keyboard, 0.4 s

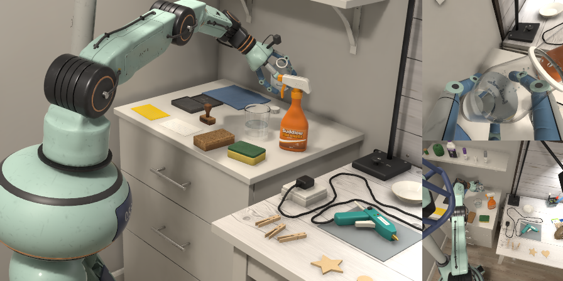R 247 709 2056, 77 64 -6, -56 62 -55, 66, tips 0 -29 152, 35 22 150, -43 33 150. Camera 870, 1 41 91, 100 -2 0

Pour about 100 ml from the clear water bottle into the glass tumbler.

> d15 f5 s6 k12 q8 l5 x15
